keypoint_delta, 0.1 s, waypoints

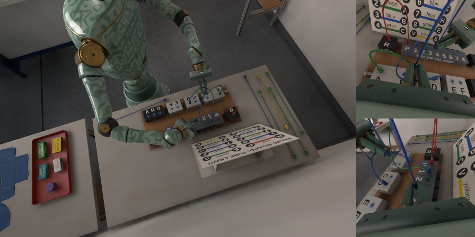R 37 885 289, 63 51 59, 68 1 -74, 12. L 86 846 452, 20 61 -77, -97 0 -26, 12. Base. Camera 1801, -7 94 33, 100 7 0

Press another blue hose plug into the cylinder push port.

R512503490508501490492500507 L520514507511500503489500497 B500500501
